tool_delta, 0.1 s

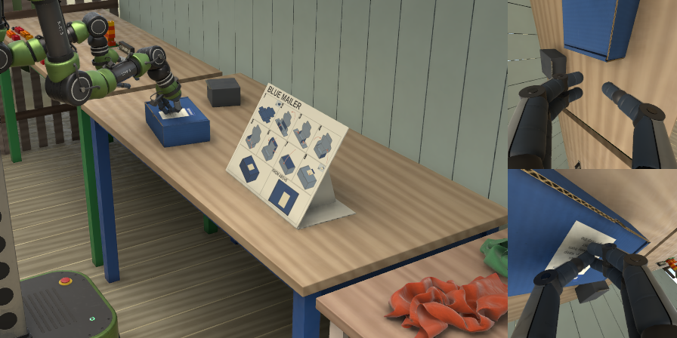R -287 901 2441, -9 82 57, -84 -37 40, 0, tips 0 -6 145, 12 2 145, -12 2 146. L -429 838 2560, 66 71 26, -66 70 -26, 24, tips 0 21 145, 12 -20 146, -12 -20 147. Base. Camera 995, 0 42 91, 100 0 0

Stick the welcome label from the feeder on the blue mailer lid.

R498503494500501500500t500501500i500499500m500499499 L500500501500500500501t500500500i500500500m500500500 B500500500
